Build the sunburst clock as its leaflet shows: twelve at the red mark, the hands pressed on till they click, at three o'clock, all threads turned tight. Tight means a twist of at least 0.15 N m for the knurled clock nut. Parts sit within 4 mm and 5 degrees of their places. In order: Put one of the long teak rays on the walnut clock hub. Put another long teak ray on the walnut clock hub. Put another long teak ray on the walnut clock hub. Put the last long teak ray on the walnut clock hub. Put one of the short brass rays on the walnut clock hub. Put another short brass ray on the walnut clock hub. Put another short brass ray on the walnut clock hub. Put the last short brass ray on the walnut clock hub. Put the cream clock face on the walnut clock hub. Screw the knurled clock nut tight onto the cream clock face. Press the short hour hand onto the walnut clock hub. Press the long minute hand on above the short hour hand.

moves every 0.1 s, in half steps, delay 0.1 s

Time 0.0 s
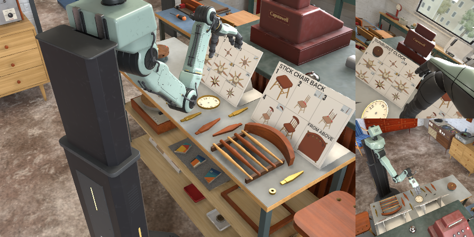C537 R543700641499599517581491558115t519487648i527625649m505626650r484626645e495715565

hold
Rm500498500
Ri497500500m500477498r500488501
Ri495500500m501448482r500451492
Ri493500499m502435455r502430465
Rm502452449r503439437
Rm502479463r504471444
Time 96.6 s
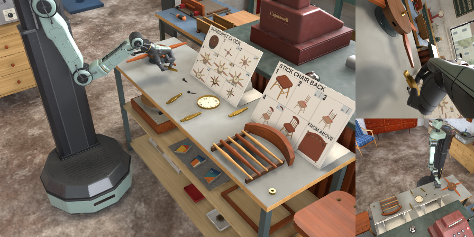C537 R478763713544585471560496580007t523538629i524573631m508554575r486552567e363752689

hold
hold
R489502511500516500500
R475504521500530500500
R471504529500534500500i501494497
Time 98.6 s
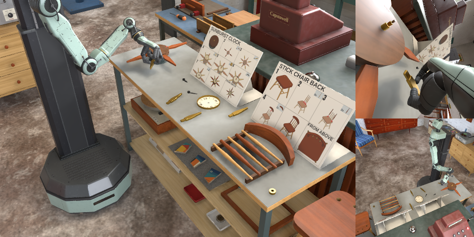C537 R451767735494585448598494480006t523538629i524572630m508554575r486552567e365748712

R495506530500514502500
R503508529
R506504521
R503502508500500500500t501510496i502490495
Rt501509497i502491496
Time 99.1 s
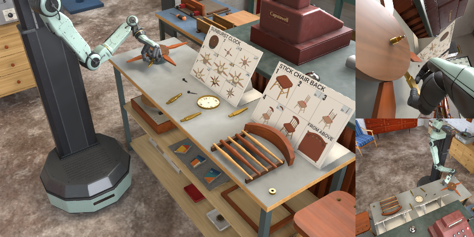C537 R451768741490585448596495474006t523538629i524572630m508554575r486552567e369745717

R500500500t501505498i501495497
hold
hold
Ri501495498
hold
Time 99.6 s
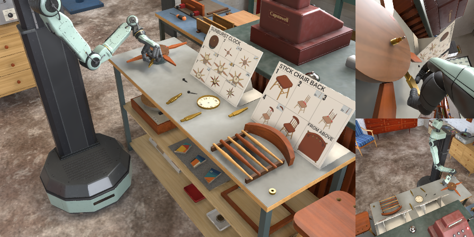C537 R451768741490585448596495474007t523538629i524572630m508554575r486552567e369745717

hold
R500500502502500502500
R499498506501500506500
R499498506501500506500
R500498504
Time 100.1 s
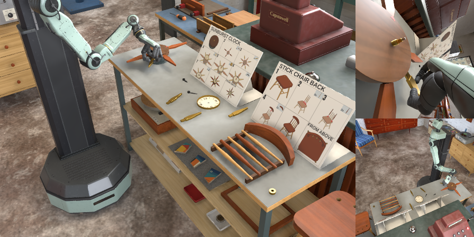C537 R450768742488585448596497474007t523538629i524572630m508554575r486552567e369745718

R502500504
R502500504
R502500504
R502498504
R499498506
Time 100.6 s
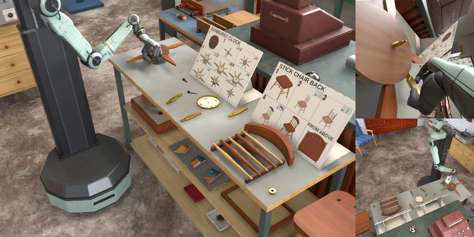C537 R451768743488585448596498474007t523538629i524572630m508554575r486552567e370744719

R501498506t501507497i501493497
R503500508t501508496i501492496
R500500500t502510496i502490495
Rt502510496
Rt502511496
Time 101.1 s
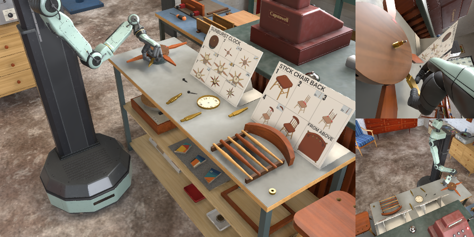C537 R451768743488585449596498474006t523538629i524572630m508554575r486552567e370744719

hold
hold
hold
R498500498t501511495i501489495
R497498494t502513494i502488494
R499498494t501511495i502489495
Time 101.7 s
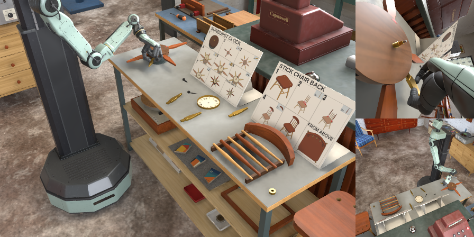C537 R450768743488585449596498474006t523538629i524572630m508554575r486552567e370744718

R498500496t501507497i501493497
Rt501505498i501494498
hold
R500500500
hold
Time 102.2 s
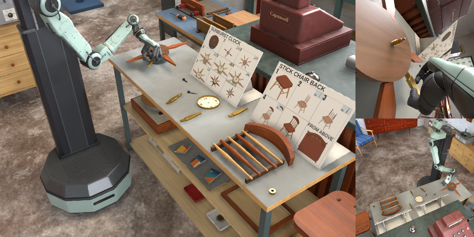C537 R450768742488585449596498474007t523538629i524572631m508554575r486552567e370745718

hold
R502500500
R504500500498498500500
hold
R502500502
R502500504
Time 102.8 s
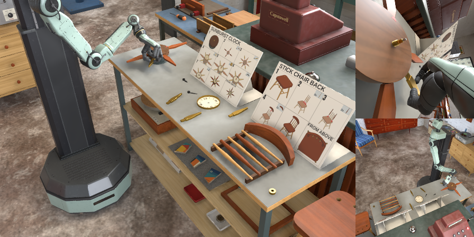C537 R451768742488584448597498475007t523538629i524572631m508554575r486552567e370744718

R500500504
R500500504
R502500504
R502500504
R502498504t500507498i501493497
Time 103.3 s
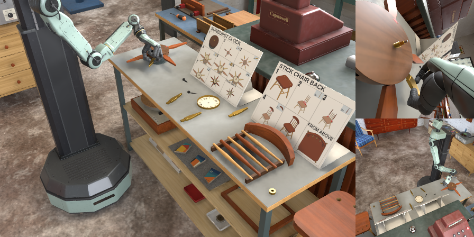C537 R451768743488584448597498474007t523538629i524572631m508554575r486552567e370744719

R500498500t501509497i502492496
Rt501509496
R500500500
hold
hold
